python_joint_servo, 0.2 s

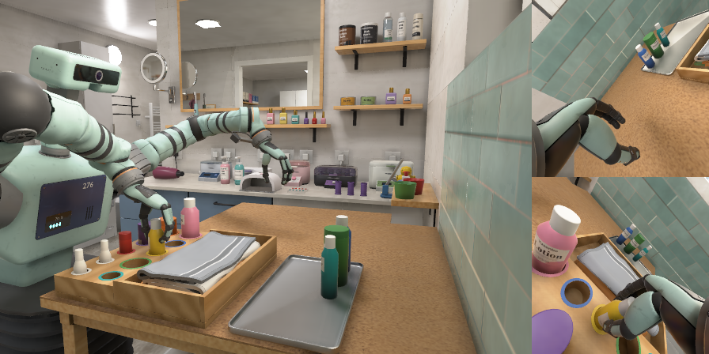R joints 128 47 -84 137 -138 107 -94, 389 -22 79, 1 1 -100, 100 0 1, 27, tips 13 17 105, 18 57 106, 3 57 105. L joints 142 102 -114 110 115 -69 45, 534 349 154, 0 1 -100, -98 18 0, 42, tips 13 -12 105, 18 -66 106, 4 -67 105. Torso joints 145. Base. Camera 859 -653 307, -33 93 -14, 94 33 0
right.servo_j([2.238, 0.827, -1.470, 2.396, -2.406, 1.862, -1.641])
right.gripper.move(0.027)
right.move_thumb(0.013, 0.017, 0.105)
right.move_index(0.018, 0.057, 0.106)
right.move_middle(0.003, 0.057, 0.105)
left.servo_j([2.471, 1.778, -1.983, 1.926, 2.013, -1.203, 0.780])
left.gripper.move(0.042)
left.move_thumb(0.013, -0.012, 0.105)
left.move_index(0.018, -0.066, 0.106)
left.move_middle(0.004, -0.067, 0.105)
torso.move(0.145)
base.move(0.000, 0.000, 0.000)

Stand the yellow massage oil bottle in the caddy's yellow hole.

right.move_thumb(0.013, 0.016, 0.105)
right.move_index(0.018, 0.058, 0.106)
right.move_middle(0.003, 0.058, 0.105)
left.move_thumb(0.012, -0.012, 0.105)
